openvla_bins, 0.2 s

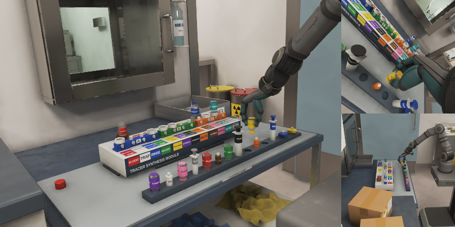R 250 28 919, 7 97 24, -61 -15 78, 17, tips 13 24 104, 20 54 105, 5 54 105. Base. Camera 1145, -7 -97 -25

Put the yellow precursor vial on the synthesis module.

93 112 125 128 128 128 7 128 128 128 128 128 128 128 128 128 128 128 128
